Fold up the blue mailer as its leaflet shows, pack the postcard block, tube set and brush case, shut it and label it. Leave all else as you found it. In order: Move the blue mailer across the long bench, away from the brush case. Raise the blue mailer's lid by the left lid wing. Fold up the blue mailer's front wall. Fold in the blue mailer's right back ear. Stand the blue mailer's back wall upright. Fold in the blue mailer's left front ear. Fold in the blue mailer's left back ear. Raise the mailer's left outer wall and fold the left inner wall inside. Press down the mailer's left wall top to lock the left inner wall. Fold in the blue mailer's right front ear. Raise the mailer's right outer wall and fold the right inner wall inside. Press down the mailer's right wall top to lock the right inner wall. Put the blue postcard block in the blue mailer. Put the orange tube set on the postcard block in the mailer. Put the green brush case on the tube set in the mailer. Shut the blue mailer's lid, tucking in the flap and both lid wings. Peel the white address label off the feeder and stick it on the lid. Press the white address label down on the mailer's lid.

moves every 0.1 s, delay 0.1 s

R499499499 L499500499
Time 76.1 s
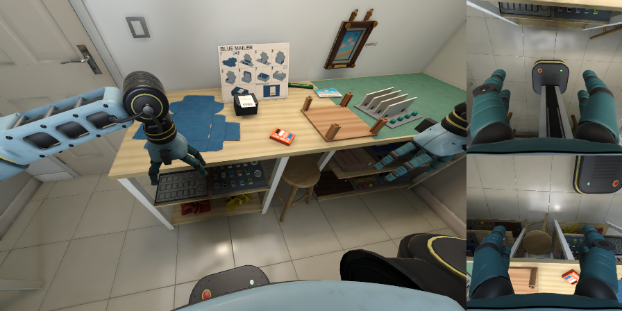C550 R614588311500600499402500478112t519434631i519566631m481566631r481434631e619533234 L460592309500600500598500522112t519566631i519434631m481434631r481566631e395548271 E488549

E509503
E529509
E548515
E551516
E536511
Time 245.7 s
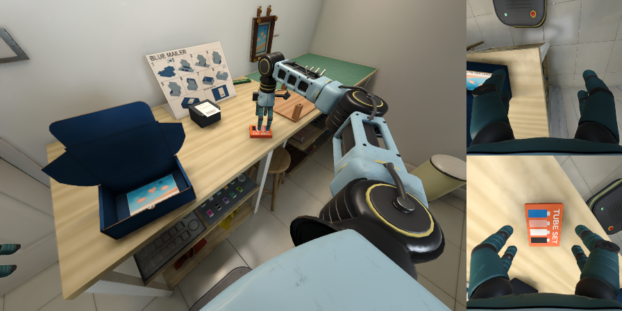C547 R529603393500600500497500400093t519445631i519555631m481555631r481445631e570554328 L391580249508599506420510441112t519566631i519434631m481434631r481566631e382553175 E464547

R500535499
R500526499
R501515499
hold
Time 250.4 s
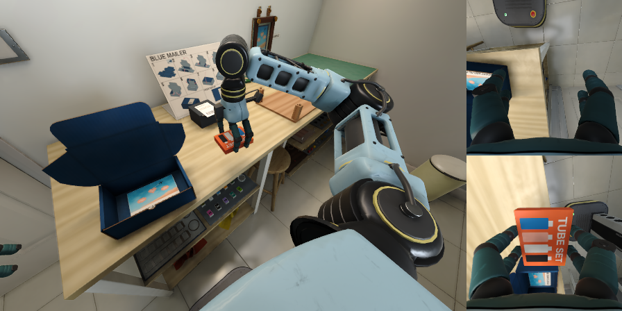C547 R496582338501600501553501415070t519457631i519543631m481543631r481457631e568549329 L391580249508599506420510441112t519566631i519434631m481434631r481566631e382553175 E464547

hold
hold
hold
hold
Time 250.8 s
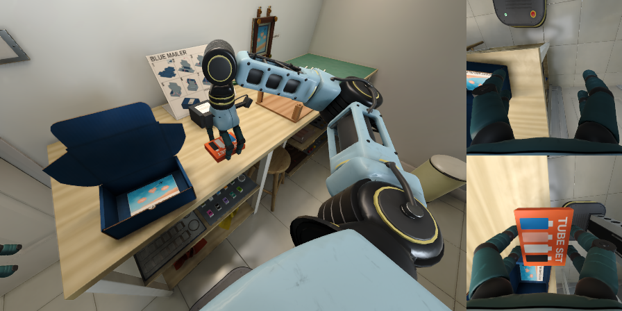C547 R491583333500600501559500419070t519457631i519543631m481543631r481457631e565548330 L391580249508599506420510441112t519566631i519434631m481434631r481566631e383553175 E464547

B498504497
B492514489
B486526480
B484531477
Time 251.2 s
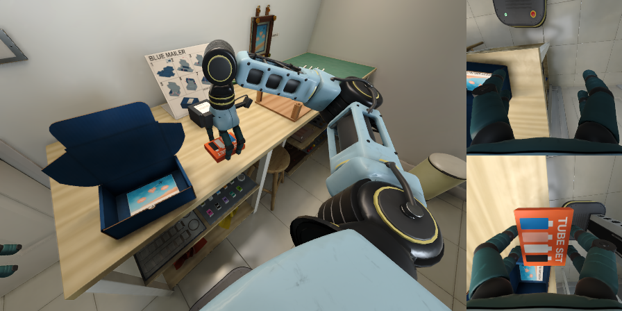C548 R491583333500600500559500419070t519457631i519543631m481543631r481457631e564548328 L391580249508599506420510441112t519566631i519434631m481434631r481566631e381553173 E464547

B487524482
hold
hold
hold
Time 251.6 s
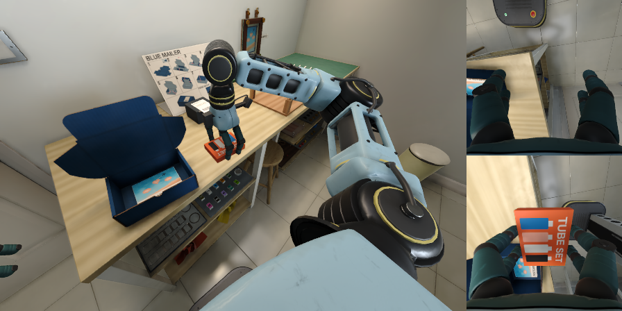C547 R491582334500600501559501419070t519457631i519543631m481543631r481457631e565548333 L392581250509599507420511441112t519566631i519434631m481434631r481566631e383554177 E464547

hold
hold
hold
hold
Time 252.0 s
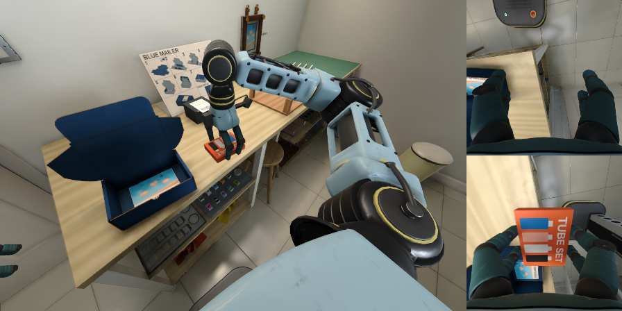C547 R491583333500600500559500419070t519457631i519543631m481543631r481457631e564548330 L391580249508599506420510441112t519566631i519434631m481434631r481566631e382553174 E464547

hold
hold
hold
hold
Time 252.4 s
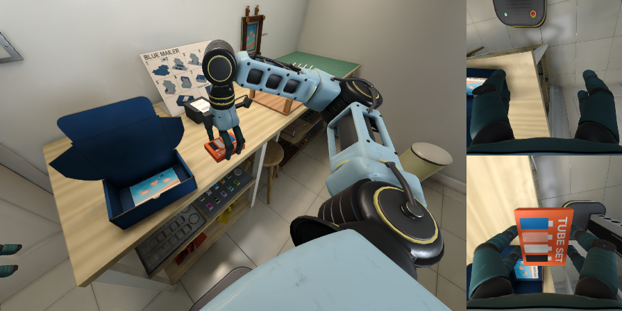C547 R491583333500600500559500419070t519457631i519543631m481543631r481457631e564548330 L391580249508599506420510441112t519566631i519434631m481434631r481566631e382553174 E464547

R484500490
R468501482
R454502476
R450502473
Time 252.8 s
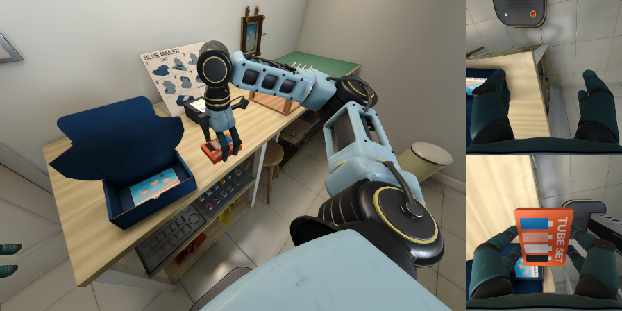C547 R487583331500600500559500419070t519457631i519543631m481543631r481457631e560548332 L391580249508599506420510441112t519566631i519434631m481434631r481566631e382553175 E464547

R449502472e448494505
R450502472e447492501
R450502472
R449502474
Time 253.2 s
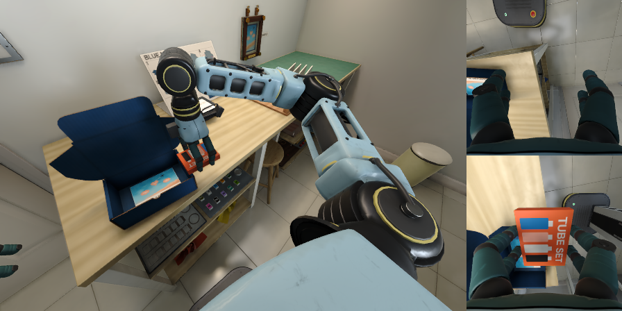C547 R470584322501600500559500419070t519457631i519543631m481543631r481457631e544546334 L391580249508599506420510441112t519566631i519434631m481434631r481566631e383553175 E464547

R448502479
R447503486
R446503494
R446504501
